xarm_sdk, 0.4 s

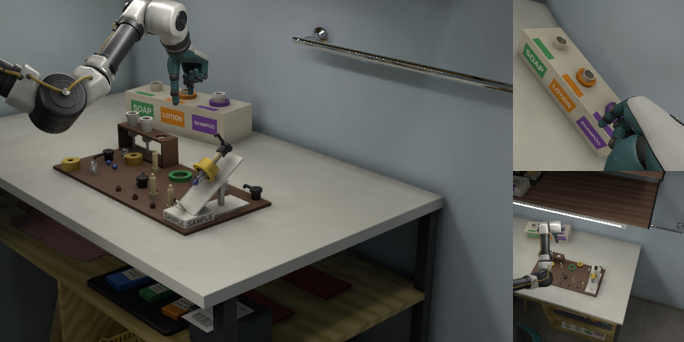R 554 -497 939, 0 -1 -100, 100 9 0, 48, tips 15 4 124, 15 90 126, 6 44 74, -10 40 66, -22 39 59. Base. Camera -1131 -1425 1469, 86 38 -35, 40 -91 0
arm.set_servo_cartesian([553.8, -496.6, 938.6, 179.8, 0.6, 95.4])
arm.set_gripper_position(428)
arm.move_thumb(15.2, 3.6, 124.5)
arm.move_index(15.2, 90.3, 125.8)
arm.move_middle(6.5, 43.7, 74.0)
arm.move_ring(-10.2, 40.3, 65.9)
arm.move_little(-21.7, 38.7, 59.2)
base.move(0.0, 0.0, 0.0)

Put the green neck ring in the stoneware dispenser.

arm.set_servo_cartesian([493.8, -525.7, 933.1, 179.6, 0.0, 113.9])
arm.set_gripper_position(433)
arm.move_thumb(15.3, 3.2, 124.8)
arm.move_index(15.2, 91.1, 125.3)
arm.move_middle(6.5, 43.7, 74.2)
arm.move_ring(-10.2, 39.8, 66.2)
arm.move_little(-21.4, 38.7, 59.1)
base.move(0.0, -0.2, 0.0)
